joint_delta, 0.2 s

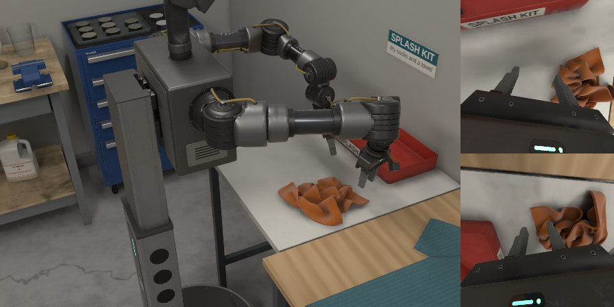R joints 91 26 -113 83 -61 11 40, 565 -201 931, -5 16 -98, -95 -31 0, 38. L joints 88 2 -102 84 -72 -13 -30, 551 -6 957, 22 -8 -97, -37 -93 -1, 70. Torso joints 823. Base. Camera -326 -1337 1990, 29 78 -56, 92 -38 -5

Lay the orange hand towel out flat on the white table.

R483495496485512493491500 L486458487493502507512500 B500500500
